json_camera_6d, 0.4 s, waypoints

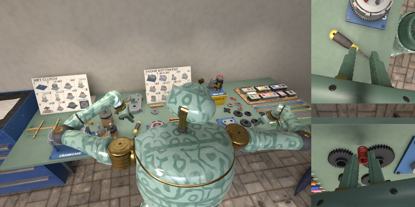R 753 147 1049, -13 49 86, -92 27 -29, 17. L -153 102 929, 41 64 65, 15 66 -74, 25. Base. Camera 865, -1 -75 -67
{"right": {"position": [0.753, 0.147, 1.049], "rotation": [0.380, 0.825, -0.418, -0.916, 0.275, -0.291], "gripper": 0.017}, "left": {"position": [-0.153, 0.102, 0.929], "rotation": [0.900, -0.400, -0.174, 0.152, 0.660, -0.735], "gripper": 0.025}, "base": [0.000, 0.000, 0.000]}

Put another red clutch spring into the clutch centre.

{"right": {"position": [0.690, 0.088, 1.022], "rotation": [0.521, 0.773, -0.362, -0.836, 0.375, -0.401], "gripper": 0.000}, "left": {"position": [-0.154, 0.102, 0.929], "rotation": [0.899, -0.400, -0.178, 0.149, 0.660, -0.736], "gripper": 0.025}, "base": [0.001, 0.000, 0.000]}
